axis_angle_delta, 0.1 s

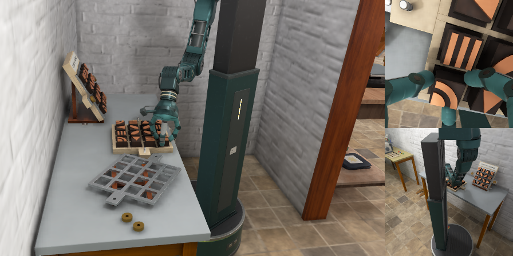R -140 433 44, 7 1 -100, 68 -73 4, 42, tips 0 -28 152, 26 15 152, -26 15 152. Base. Camera -1014 1268 637, 60 -69 -41, -72 -69 9

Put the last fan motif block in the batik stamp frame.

position: 0.1 -0.2 1.4; rotation: 0.09 0.99 -0.11 0.1; gripper: 5.5; thumb: 0.0 -0.9 0.0; index: 0.8 0.5 0.0; middle: -0.7 0.4 0.0
base: 0.0 0.0 0.0
